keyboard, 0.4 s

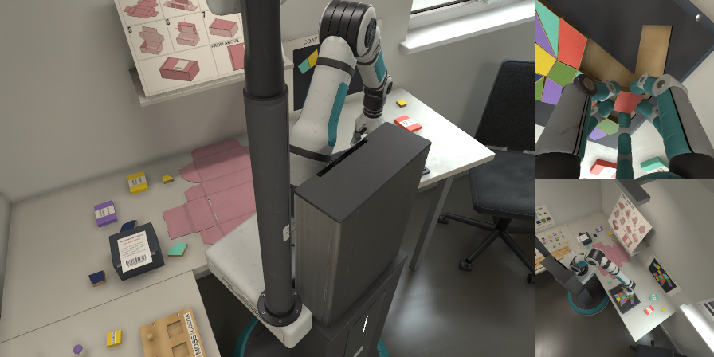R 296 845 1029, -1 100 0, 0 0 100, 32, tips 0 -23 146, 24 -8 146, 15 19 146, -15 20 146, -21 -7 146. Base. Camera 1688, -4 68 73, 100 6 0

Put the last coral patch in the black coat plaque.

> d1 f12 x15 thumb 0 -1 0 index 1 -1 0 middle 0 2 0 little -1 0 0
